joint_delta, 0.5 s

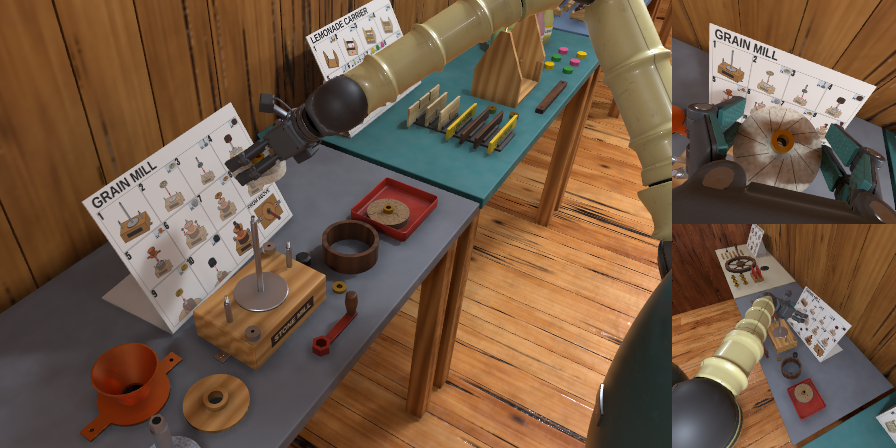R joints 146 36 38 111 -106 -49 84, 844 -216 298, 76 -9 -64, -12 -99 0, 98. Torso joints 557. Base. Camera 398 615 903, 25 -73 -63, -95 -33 0

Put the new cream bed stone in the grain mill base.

R499427547530513473583490 B500500500
